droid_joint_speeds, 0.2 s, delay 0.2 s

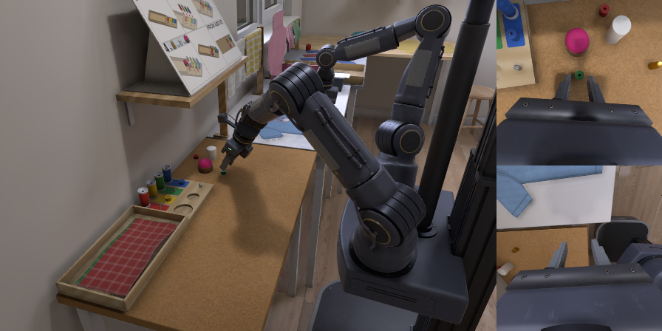R joints -31 -6 -38 115 -25 64 87, 344 -324 892, 9 1 -100, -99 -9 -9, 46. L joints -25 50 10 86 -60 41 -117, 576 -49 803, 49 -7 -87, -13 -99 0, 31. Torso joints 363. Base. Camera 104 907 1405, 33 -80 -50, -93 -37 -1

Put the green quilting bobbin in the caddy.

[0.00, 0.00, 0.00, 0.00, 0.00, 0.00, 0.00, 0.59, 0.02, 0.12, -0.04, -0.07, -0.04, -0.07, 0.02, 0.72, 0.000, 0.000, 0.000, 0.00]
